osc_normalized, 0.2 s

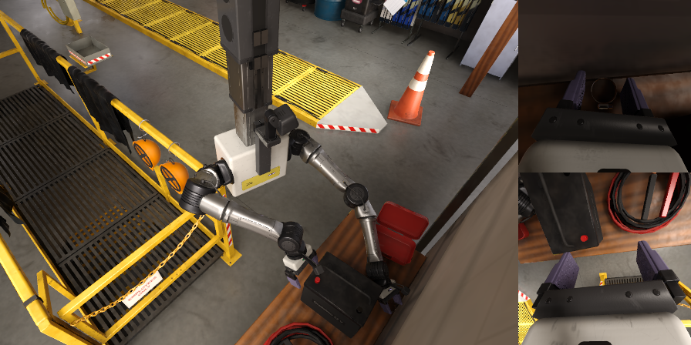R 615 -126 333, 40 14 -91, 34 -94 0, 94. L 815 234 -16, 73 7 -68, 9 -100 0, 57. Base. Camera 925 -468 1363, -57 31 -76, 48 87 -1

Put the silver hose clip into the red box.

[0.000, 0.000, 0.000, 0.000, 0.000, 0.000, -1.00, 0.000, -0.001, -0.031, 0.000, 0.000, 0.000, -0.21, 0.000, 0.000, 0.000]
